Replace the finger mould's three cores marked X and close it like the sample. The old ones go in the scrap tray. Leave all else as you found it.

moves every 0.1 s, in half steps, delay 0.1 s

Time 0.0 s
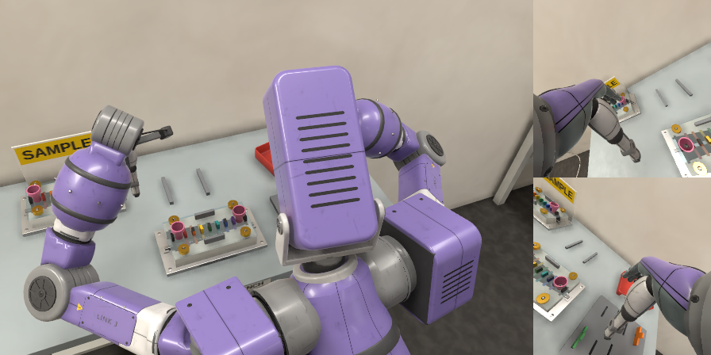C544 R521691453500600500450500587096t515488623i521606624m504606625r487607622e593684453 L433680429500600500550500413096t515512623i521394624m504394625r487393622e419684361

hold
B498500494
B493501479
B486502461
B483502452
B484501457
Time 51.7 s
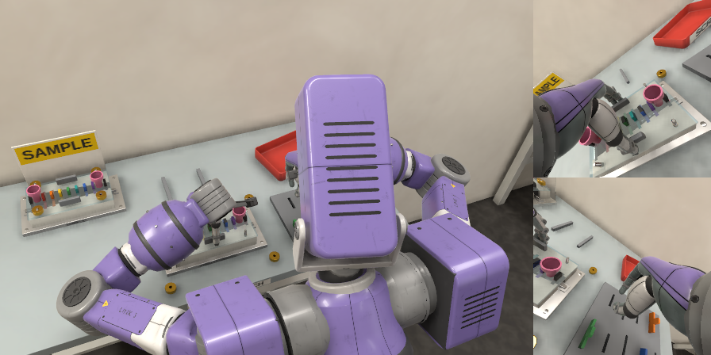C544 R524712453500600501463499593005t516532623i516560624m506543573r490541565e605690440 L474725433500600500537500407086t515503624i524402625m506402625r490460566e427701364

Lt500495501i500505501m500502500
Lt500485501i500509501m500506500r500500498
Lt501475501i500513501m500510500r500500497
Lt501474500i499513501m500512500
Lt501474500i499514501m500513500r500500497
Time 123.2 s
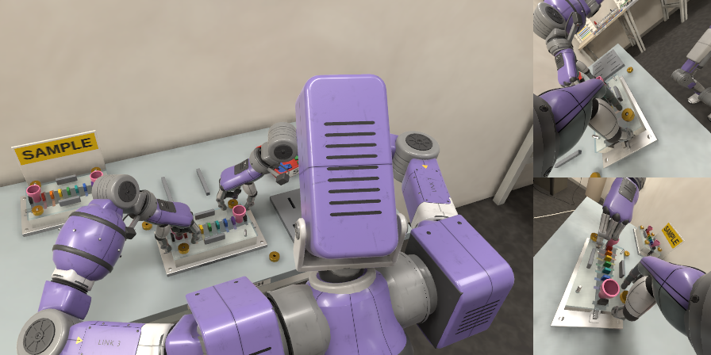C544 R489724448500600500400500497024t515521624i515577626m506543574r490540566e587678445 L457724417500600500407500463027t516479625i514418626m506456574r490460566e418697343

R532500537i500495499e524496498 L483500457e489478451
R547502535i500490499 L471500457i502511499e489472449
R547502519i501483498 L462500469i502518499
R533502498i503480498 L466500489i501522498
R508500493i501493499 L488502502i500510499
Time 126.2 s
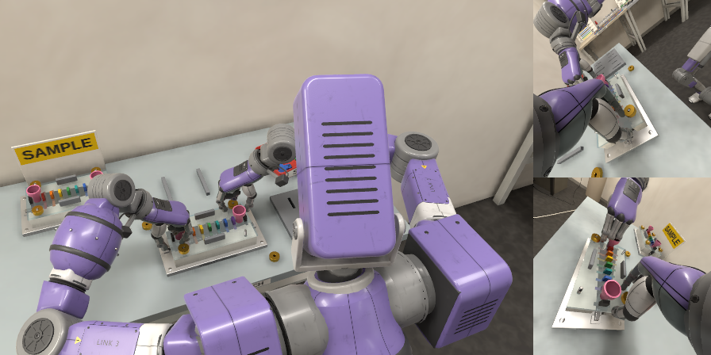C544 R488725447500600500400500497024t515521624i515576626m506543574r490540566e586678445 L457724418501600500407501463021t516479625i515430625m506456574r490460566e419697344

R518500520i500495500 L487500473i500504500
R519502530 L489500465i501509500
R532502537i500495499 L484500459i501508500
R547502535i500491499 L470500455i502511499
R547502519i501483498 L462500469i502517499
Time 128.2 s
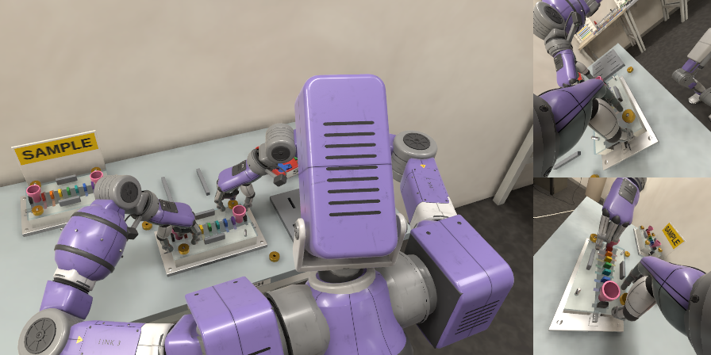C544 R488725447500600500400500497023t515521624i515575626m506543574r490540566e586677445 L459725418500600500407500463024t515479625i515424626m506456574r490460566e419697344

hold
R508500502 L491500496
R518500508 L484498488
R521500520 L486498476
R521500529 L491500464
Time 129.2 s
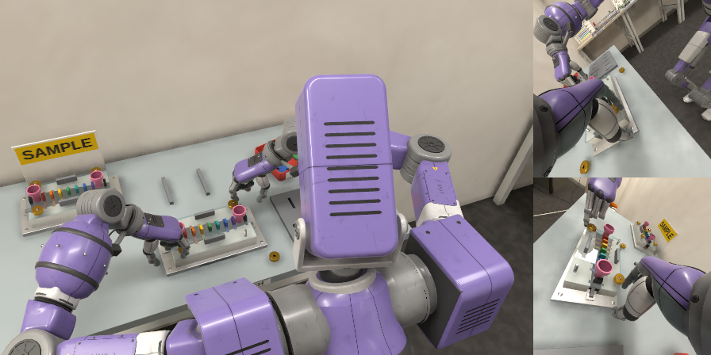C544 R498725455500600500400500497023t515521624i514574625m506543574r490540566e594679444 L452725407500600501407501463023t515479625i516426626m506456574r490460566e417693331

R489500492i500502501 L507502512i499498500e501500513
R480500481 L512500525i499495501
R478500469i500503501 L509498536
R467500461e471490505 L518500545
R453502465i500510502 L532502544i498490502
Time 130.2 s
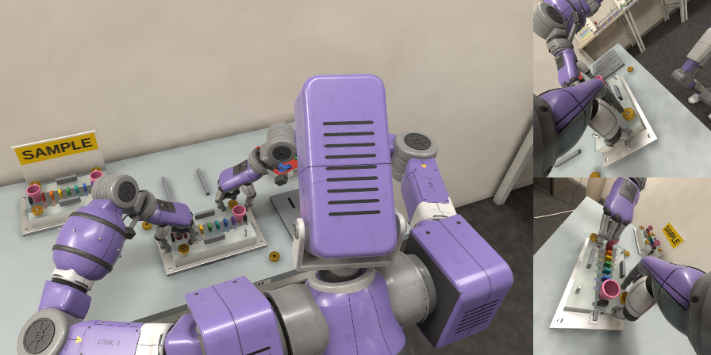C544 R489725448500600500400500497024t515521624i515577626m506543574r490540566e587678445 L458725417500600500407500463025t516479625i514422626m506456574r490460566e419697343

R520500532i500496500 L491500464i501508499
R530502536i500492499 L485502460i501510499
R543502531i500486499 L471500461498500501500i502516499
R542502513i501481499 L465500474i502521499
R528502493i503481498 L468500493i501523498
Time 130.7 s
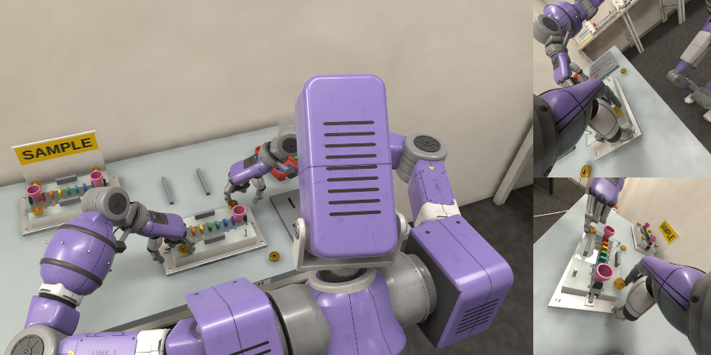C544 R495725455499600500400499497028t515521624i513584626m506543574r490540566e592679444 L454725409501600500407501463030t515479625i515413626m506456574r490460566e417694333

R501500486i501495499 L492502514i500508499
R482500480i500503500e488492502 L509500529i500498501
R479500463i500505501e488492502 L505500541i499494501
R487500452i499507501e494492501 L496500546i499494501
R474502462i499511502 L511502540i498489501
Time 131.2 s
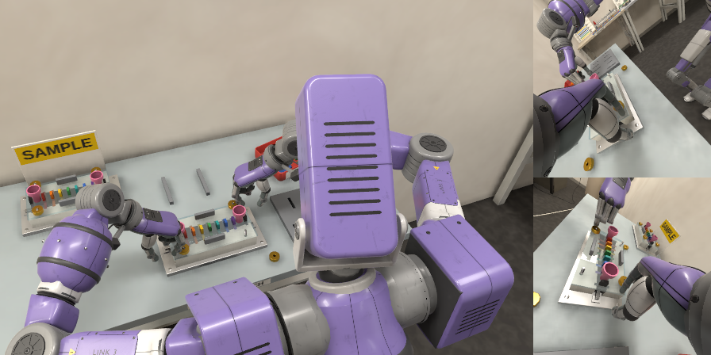C544 R497725451500600500400500497018t515521624i516564623m506543574r490540566e594678444 L451725412500600500407500463017t515479625i517437624m506456574r490460566e417695337

R460502490 L534502524i498489501
R458500507i500501500 L543504510i499491501
R469500510i500499500 L535504501
R495500512 L509502491i500501500m500500501
R519500513 L487500482i500504500
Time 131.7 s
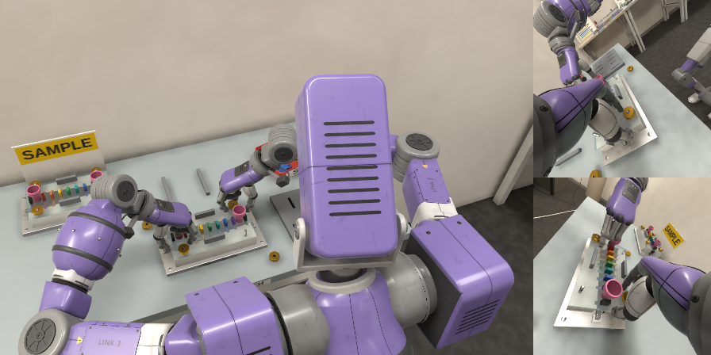C544 R489725447500600500400500497022t515521624i515573625m506543574r490540566e587678445 L457725418500600500407500463024t516479625i515424626m506456574r490460566e419697344

R524500523 L486500471e490484466
R522502531 L493502463
R530502538i499493499 L485502458i502509499
R543502531i500486499 L470502459i503515499
R542502513i501480499 L465500474i503521498
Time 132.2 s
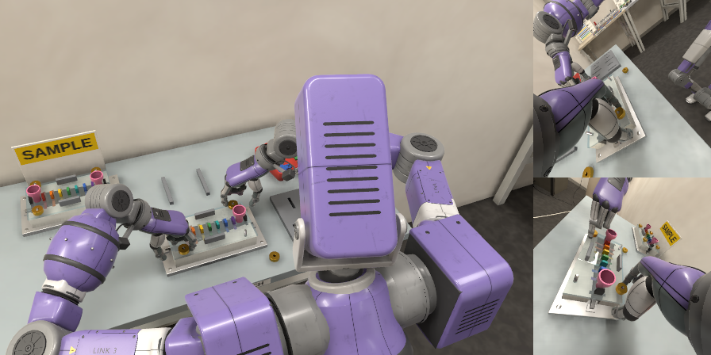C544 R493725453499600500400499496029t515521624i514587626m506543574r490540566e590679444 L455725411501600500407501463030t515479625i513413626m506457575r490460566e417694335

R528502493i503480499 L468500493i501523498
R501500486i501493499e504492500 L491502512i500507499
R482500480i500503500 L508500527i499497501
R482500464i500506501 L506500543i499493501
R487500452i499507501 L495500549
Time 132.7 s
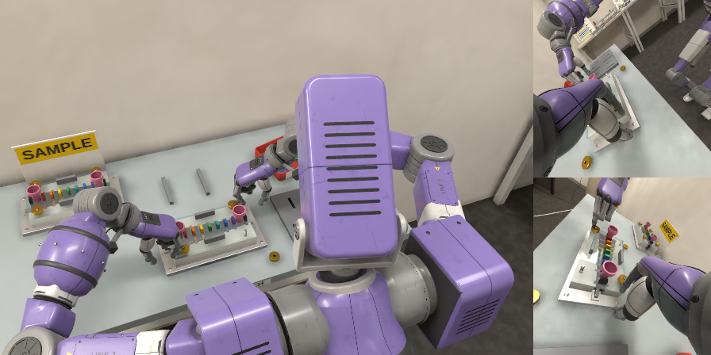C544 R497725452500600500400500497019t515521624i515566624m506543574r490540566e594678444 L451725410500600500407500463019t515479625i516433625m506457575r490460566e417694334

R475504464i499510502 L511502540i498490502
R460502490i499506501 L534502524i498490501
R458500507i500501500 L543504510i499493501
R470500512 L535504501i499495500
R495502512 L509502491i500501500
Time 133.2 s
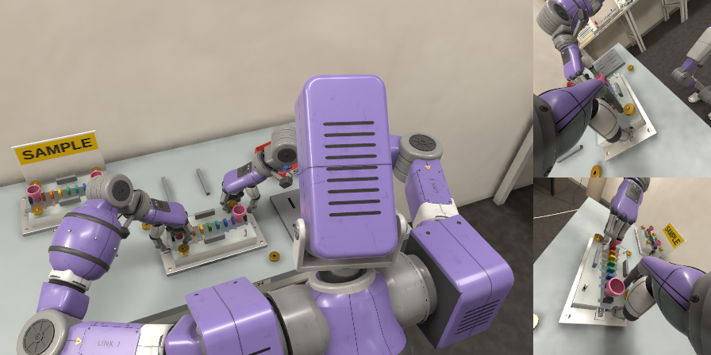C544 R490725446500600500400500497022t515521624i515573626m506543574r490540566e588678444 L456725418500600500407500463023t516479625i515425626m506457574r490460566e419697343

R518500511 L489500481i500503500
R526500522 L486500471i501503500
R523500533i500498500e520498498 L493500463i501503500
R530502538i499493499e524496498 L485502458i502509499
R543502536i499487499e536496496 L472502458i503515499
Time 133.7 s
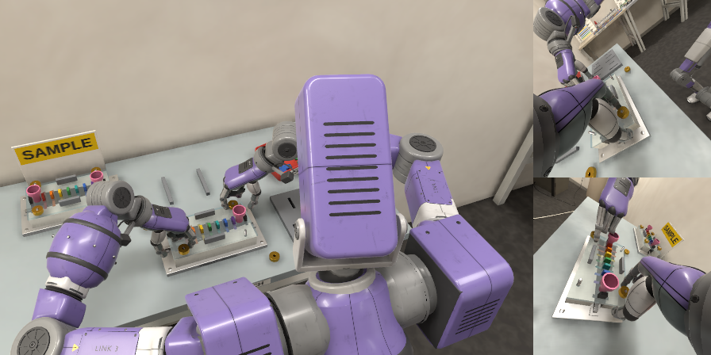C544 R491725450499600499400499496027t515521624i516583626m506543574r490540566e589679444 L456725413500600501407501462028t515479625i512416626m506457575r490460566e418696338

R544502521i499479499 L465502471i504523499
R530502497i502476498 L467500491i502528498
R501500486i501491499 L489500513
R481500479i500502500 L508500527i499498500
R482500464i500506501 L507500542i499493501
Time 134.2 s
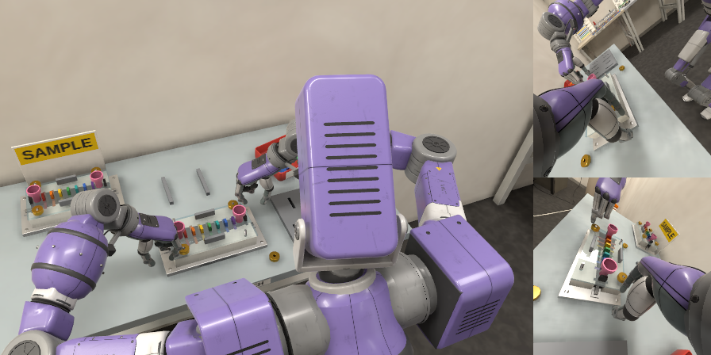C544 R498725453500600500400500497019t515521624i515566624m506543574r490540566e595678443 L450725408500600500407500463018t515479625i516436624m506457575r490460566e417694332

R487500452 L497500548i499492501e507508549
R473502465i499510502 L511502540i498489502
R460502490i499507501 L533502523i498489502
R460500506i499501500 L542504509i499493501
R469500510500498500500 L536504503498498501500
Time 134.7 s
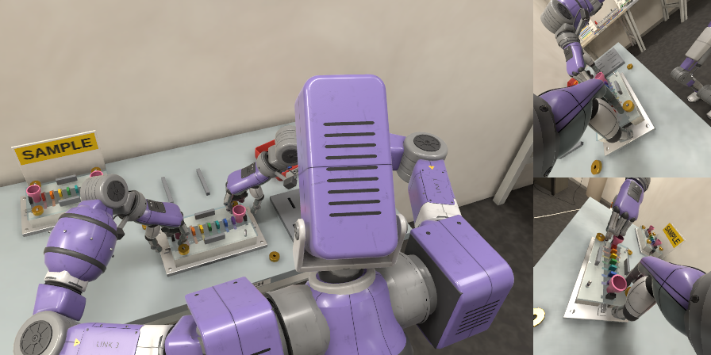C544 R492725446500600500400500497022t515521624i515573625m506543574r490540566e590678444 L454724417501600500407501463022t516479625i515427625m506457574r490460566e418696342

R480500513500488500500i500499500 L525502495500488500500i500501500
R488500516500478500500 L515500489500478500500i500503500
R494500515500472500500 L510500485500472500500
R496500514501472502500 L508500486500472500500i500502500
R499500510501482502500 L505500493502482499500
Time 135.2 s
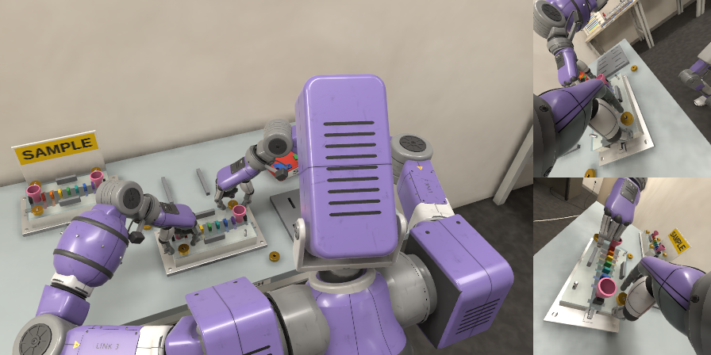C544 R487725449500600500401500484022t515521624i515573625m506543574r490540566e583680445 L460725416500600500413500451023t515479625i515426626m506457575r490460566e418696339

hold
L502500499
hold
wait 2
Rt500505500i500495500 Lt499494500i500507500
hold
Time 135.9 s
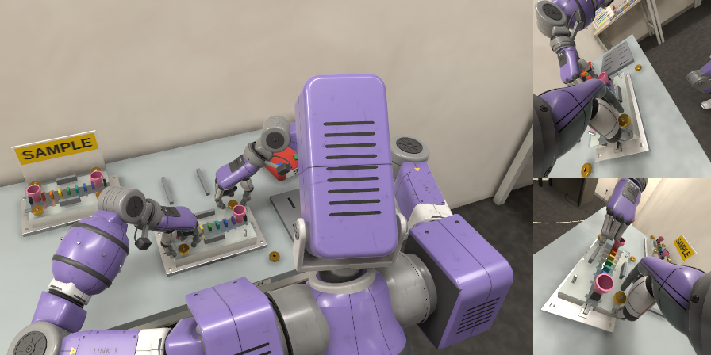C544 R487725450499600500403500476022t515521624i515572625m506543574r490540566e582681444 L460725415500600500417500444022t515479625i515427626m506457575r490460566e417695336

Ri500495500 Lt500494500i501507500
Rt500504500i500494500 Lt500494500i501507500
Rt500504500 Lt500494500i500507500
Rt500504500i500494500 Lt500498499i500504499
Rt501500500i500497499 Lt501493498i501509497m500500499r500500499
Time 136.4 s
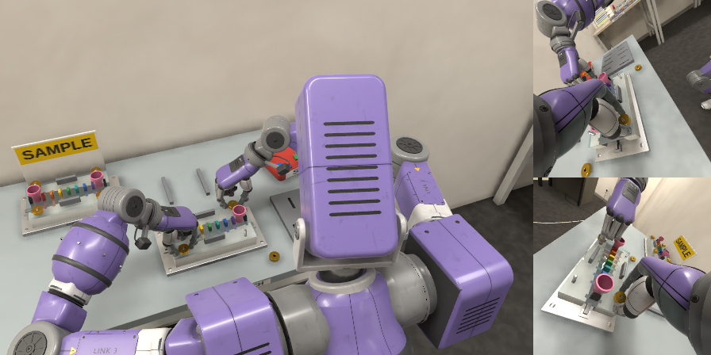C544 R487725450499600500403500476012t515527624i515566626m506543574r490540566e582681444 L460725415500600500417501444011t515472625i515435627m506457575r490460566e417695336

Rt501505499i501492498m500500499 Lt501488496i502514495m500500497r500500497
Rt501511497i502487496m500500497r500500497 Lt501485496i502516495
Rt501514496i503484495 Lm500500497r500500497
R500500500499506498500m500500497r500500497e503490501 L498500501500506500500m500500497r500500497
R500500500499518498500t500514496i502484495m500500497r500500497 L498500501500518500500m500500497
R500500500500526500500i502484495m500500497 L498500501500526500500t501486496m500500497r500500497
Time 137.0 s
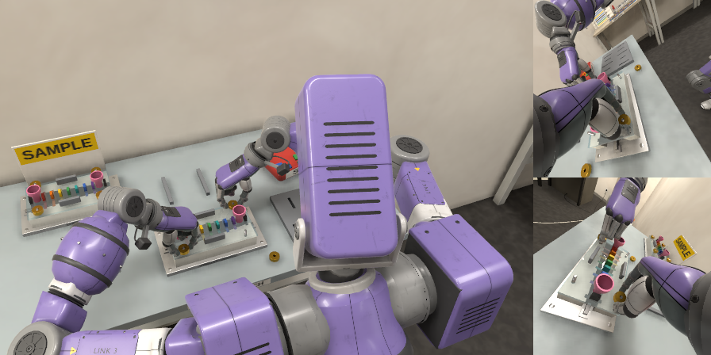C544 R487725451500600500403500477010t515529624i516564626m506543571r490540563e582680445 L461725415501600500416501445010t515471624i515436626m507456571r490460562e417696337

R500500500500528500500t501514496m500500497r500500497 L500500500498528501500
R501500502500530500500t503514496m500500497r500501497 L500500500498530501500t500486496m500500497r500499497
R501500502500530500500 L500498500500530500500t499491498i502511497m500500497
R501500502500528500500m500500497r500501498 L500500500500528500500t498492498i502510497m500500497r500499498
R501500502500530500500 L500500500500530500500t497491498i502512497m500500497r500499499
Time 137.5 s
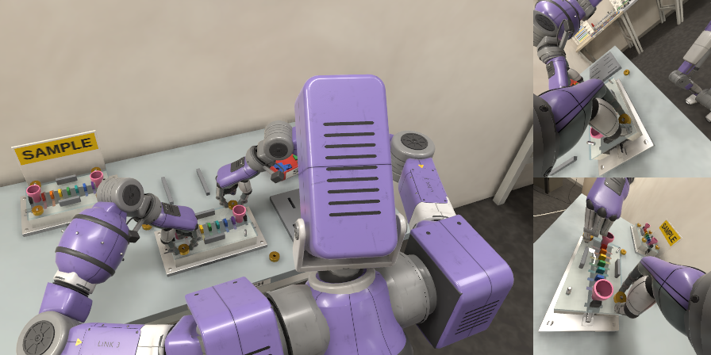C544 R487725450500600499400500502010t512529624i516564625m507544567r490541558e585677445 L460725415500600500405500468010t517471624i515436626m507456566r490459558e419698343

R501500502500524500500t507514496m500500497r500501498 L500500500500524500500t496490497i502513496m500499498
Re504488500 Lt496488496i503515495m500499498r499499499
R501500502502504499500 Lt496487496i503516495
Rt508514497i501485496m500502499r500501500 Lr500499499
Lt495487496
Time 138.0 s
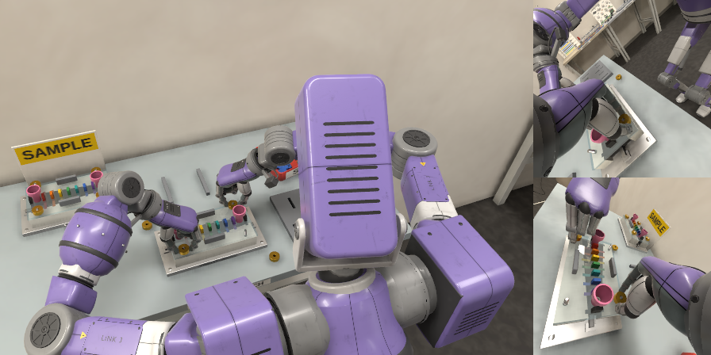C544 R486725450500600500402500517010t511529624i516563625m507544563r490542556e585675445 L460725415501600500402501482010t518470624i515436626m507455563r489457556e420698347

hold
Rt509515496i502486495
Rt504507498i501493498 Lt497493498i501508498
R502502499t499500500i501500500 Lt501500500i500501500
R502502499t499499500i499501500 Lt500501500i500499500
Rt500498500i499501500 Lt500502500i500499500
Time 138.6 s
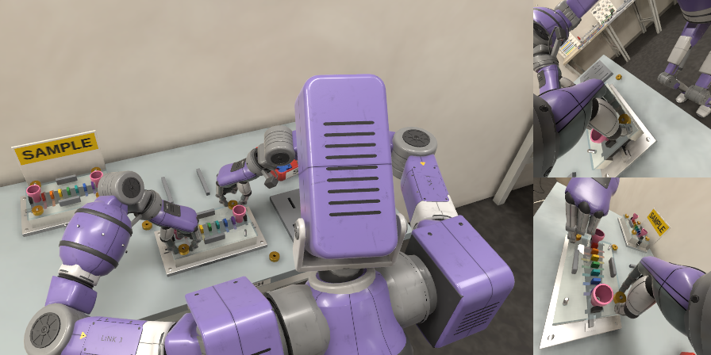C544 R486725450500600500402500517012t512528624i516564626m507545562r490543556e585675445 L460725415501600500402501482011t518471624i515435626m507455562r490457555e420698347

Rt501498500i499502500 Lt499502500i500498500
Rt501497500i500502500 L500500500t499503500i500498500
R501492502t502494500i500509499m500500502r500498504 L500490500t498506500i500494500m500501504r500502504
R501476502t502495500i500509499m500497505r500499505 L500474500t498505500m500501506r500503506
R503458494500498500500t502497500m500498507r500499505 L494460506500498500500m499500507r500503507
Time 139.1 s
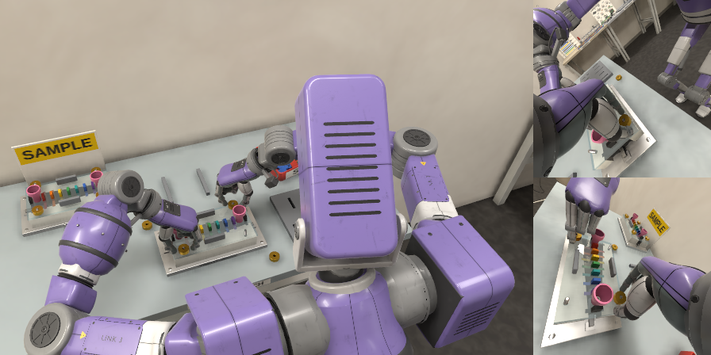C544 R487724451500600500402500518021t513523624i515571625m507545564r490542558e585675445 L460724415501600500402501483019t517477624i515430626m507456565r490458558e420698347

R514450481500492500500i500501500m500498508r500499505 L484452516501492502500m499500506r500501506
R529458465500482500500t501500500i500498500m500500506r500499505 L469460531500482500500t499501500m500500502r500500504
R544476448500472500500t501500500m500501504r500499504 L455476546500472500500m500500502e498480517
R553490438500466500500 L446490555500468500500t499500500m500500502r500500501
R556496432498464501500e551504492 L442496560500464500500m500500503r500500501
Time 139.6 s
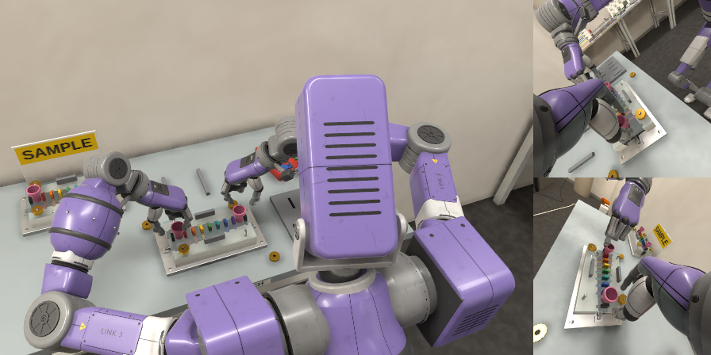C544 R494715442500600501400500503022t514521624i515573625m507543573r490540566e591671444 L453715423500600500405500468022t516479624i515427626m506456571r490460565e420694351

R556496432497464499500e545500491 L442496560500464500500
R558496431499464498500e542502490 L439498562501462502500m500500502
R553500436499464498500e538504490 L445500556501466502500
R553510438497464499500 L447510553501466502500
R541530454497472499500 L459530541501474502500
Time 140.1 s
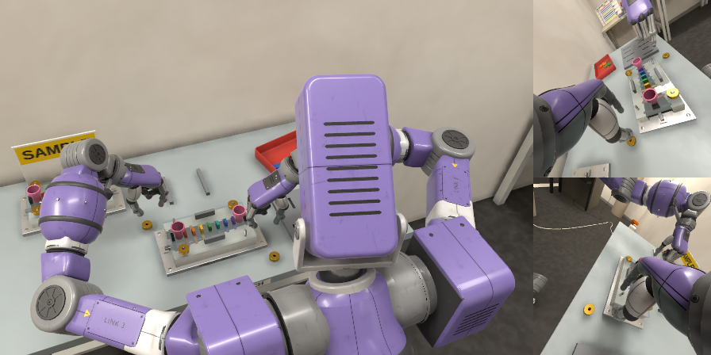C544 R508714425500600501404500471022t515521624i515573625m507544574r490540566e603672442 L438714438501600500420500440022t515479624i515427626m506457574r490460566e421691357

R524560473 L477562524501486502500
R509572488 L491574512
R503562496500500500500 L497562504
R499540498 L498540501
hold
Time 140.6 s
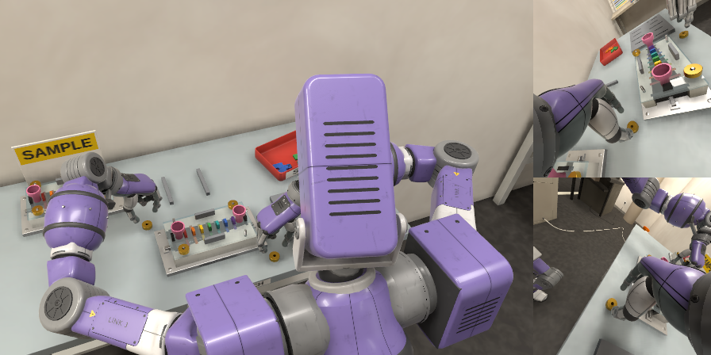C544 R513728420500600500407500463022t515521624i515573625m507544574r490540566e607680440 L434728442500600500425500433022t515479624i515427626m506457574r490460566e423696359

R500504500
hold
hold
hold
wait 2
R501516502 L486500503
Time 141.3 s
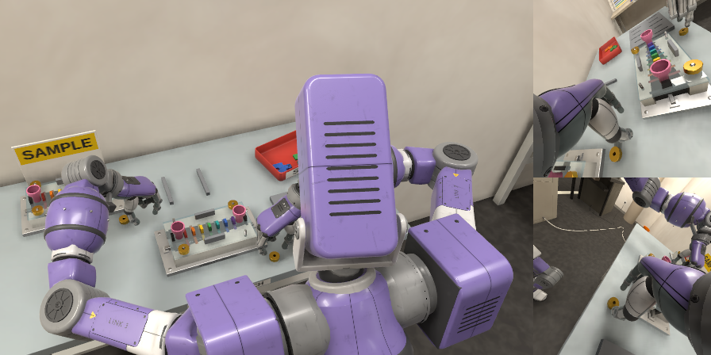C544 R513729420500600500407500463022t515521624i515573625m507544574r490540566e607681440 L434729442500600500425500433022t515479624i515427626m506457574r490460566e423697358

R501530502 L467500507
R501538502e502512499 L446500514
R501534502 L432500518
R501522502 L442502514
L460500511
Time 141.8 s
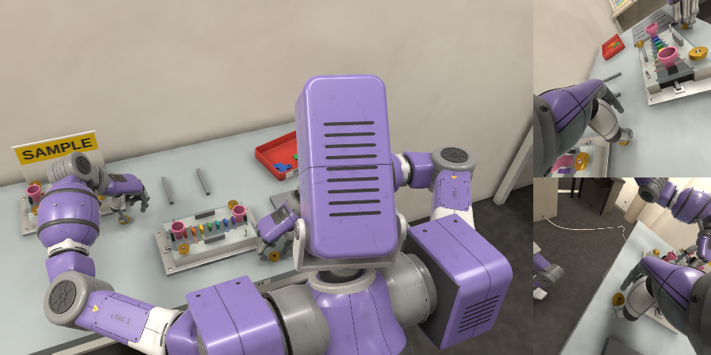C544 R513736420500600500407500463022t515521624i515573625m507544574r490540566e608683440 L424729445501600500425500434022t515479624i515427626m506457574r490460566e424695363

L482500505
hold
L497500499
hold
hold
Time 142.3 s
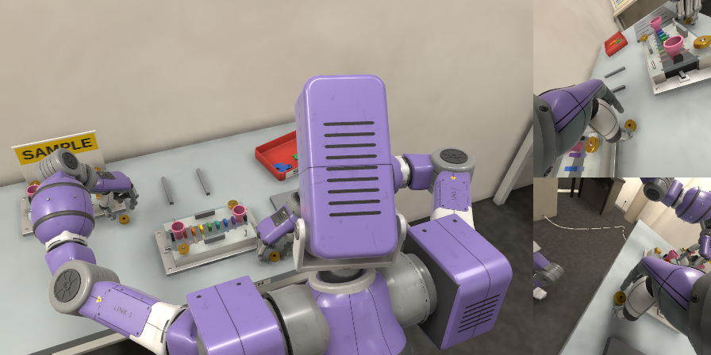C544 R513737420500600500407500463022t515521624i515573625m507544574r490540566e608684440 L418729446500600500425500434022t515479624i515427626m506457574r490460566e425693366

hold
hold
L500516500
L498530501
L498538501
L498534501
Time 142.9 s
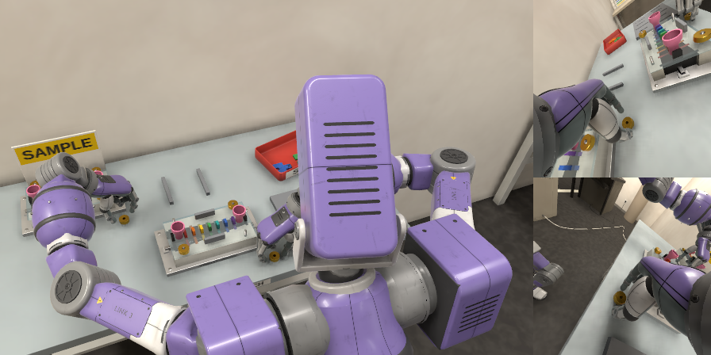C544 R513737420500600500407500463022t515521624i515573625m507544574r490540566e608684440 L418733446500600500425500433022t515479624i515427626m506457574r490460566e426694366

L500522500
hold
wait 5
Rt500504500i500497500 Lt500495500i500507499
hold
Rt500504500i500497500 Lt500495500i500507500
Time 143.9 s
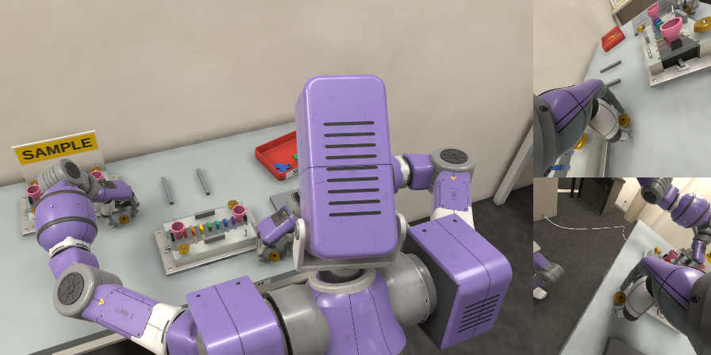C544 R513737420500600500407500463021t515522624i515572625m507544574r490540566e608684440 L418737446500600500425500433020t515478624i515428626m506457574r490460566e426696366

Rt500503500i500497500 Lt500496500i500505500
Rt500503500i500497500 Lt500496500i501505500
Rt500503500i500497500 Lt500496500i500501500
Rt500504500i500497500 Lt500495499i501506499m500500499
Ri500497500 Lt501490497i502512496m500500497r500500497
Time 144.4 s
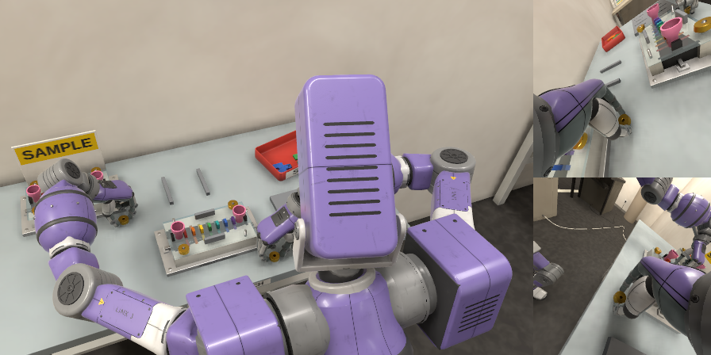C544 R513737420500600500407500463014t515527624i515567625m507544574r490540566e608684440 L418737446500600500425500433011t515472625i515435626m506457574r490460566e426696366

Rt500499500i500501500 Lt501485495i502517494
Rt501505499i501495499r500500499 Lm500500497r500500497
Rt501511497i501489497m500500497r500500497 Lt501483495m500500497r500500497
Rt502515496i502486496 Lm500500497
R500494500t501514496m500500497r500500497 L500490500m500500497r500500497
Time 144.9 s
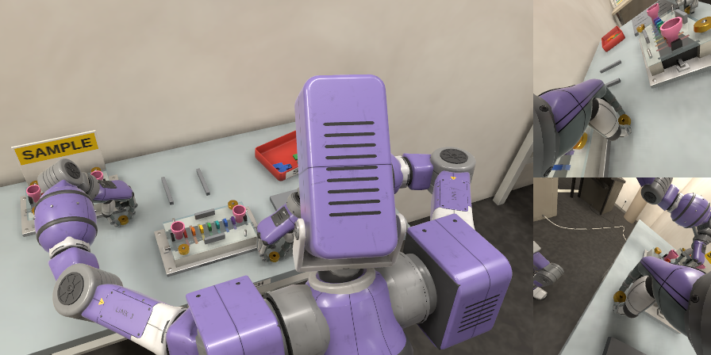C544 R513737420500600500407500463011t515529624i516566625m507544573r490540565e608684440 L418737446500600500425500433010t515472624i515437625m506456570r490460562e426696366

R500480500t501515496i502486496m500500497r500500497 L500468500
R500458500t501514496m500500497 L503438501t502484495m500500497r500499497
R500436500m500500497r500500497 L510412497e489462497
R490426506m500500497 L535418489i502515496m500500497r500499498e483472482
R469434515m500500497r500501497 L572450478
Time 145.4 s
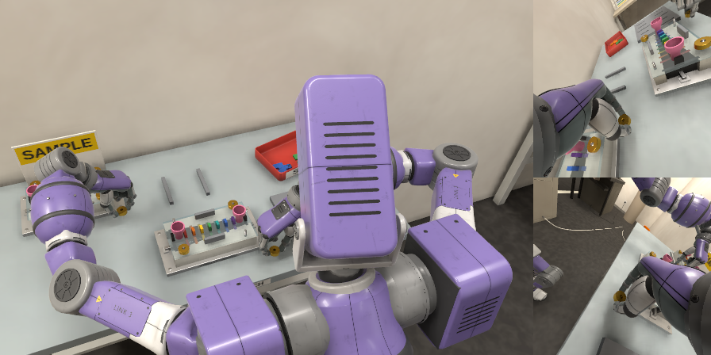C544 R513729420500600500407500463010t515530624i516565625m507544568r490540560e608681440 L419726446500600500425500433010t515471624i515437625m507456566r490459558e425691366

R447454525 L601484471m500499498r500499499
R434478533m500500497r500501498 L610498468
R435496532 L602502470
R450502526e452496509 L591502474i503516495m500500499r500499499
R466502517m500501499r500501499 L567502481
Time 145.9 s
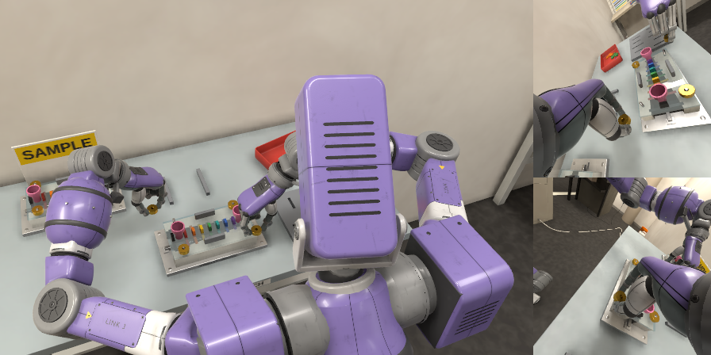C544 R500719427500600500407500463010t515530624i516565625m507544564r490542557e595677444 L442719439499600500425500433010t515471624i515436626m507455563r490458557e421694356

R481504511 L543506487499500498500
R491506505 L518506495
R497504502 L506504499
hold
hold
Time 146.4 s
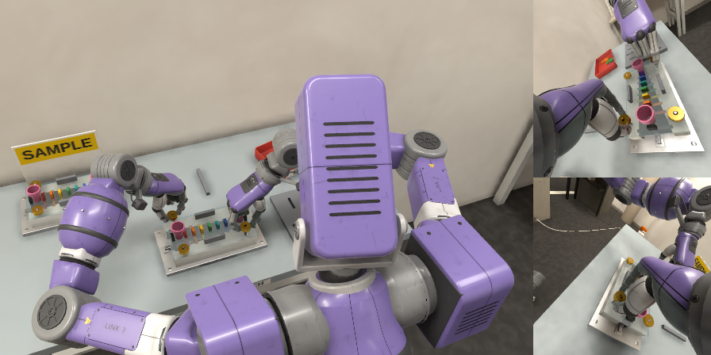C544 R495720429500600500407500463010t515530624i516565625m507545563r490543556e590676444 L452720436500600500426500433010t515471624i516436626m507455563r490457556e421696354

hold
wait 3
R501502502 L501502502
hold
R503502501 L503502501
R502502499 L503502501
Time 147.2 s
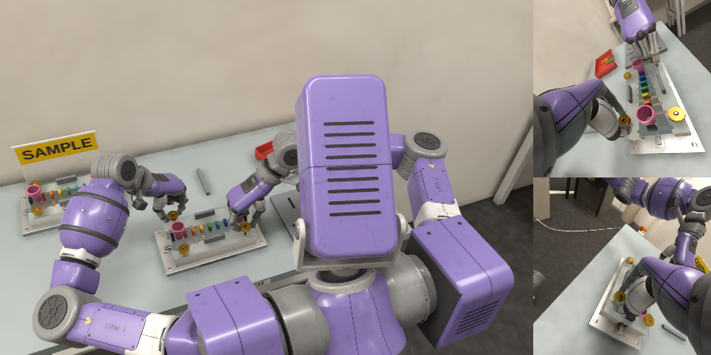C544 R495720429500600500407500463010t515530624i516565625m507545563r490543556e590676444 L452721437500600500426500433010t515471624i516436626m507455563r490457556e421696355

R500504500 L501504502
R500504500 L500504500
R500504500 L500504500
Lt503485496i502517494
R500502500 L500502500
